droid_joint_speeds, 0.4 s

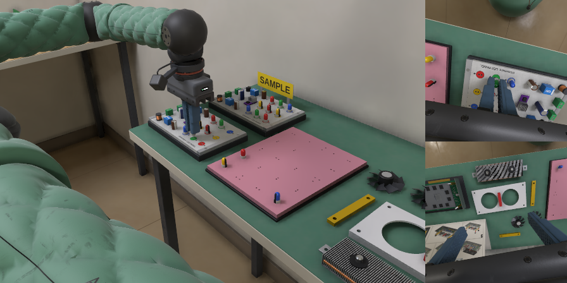R joints 61 87 -35 111 -82 115 -154, 560 -624 247, 0 0 -100, 0 100 0, 110. L joints 83 21 -83 122 87 -97 95, 538 -93 38, 0 0 -100, 10 99 0, 8. Torso joints 487. Base. Camera 47 -723 459, 57 65 -50, 73 -68 -5

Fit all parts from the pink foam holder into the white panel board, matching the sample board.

[0.00, 0.00, 0.00, 0.00, 0.00, 0.00, 0.00, 0.00, -0.03, 0.00, -0.03, 0.00, -0.05, 0.02, 0.00, 1.00, 0.000, 0.000, 0.000, 0.000]
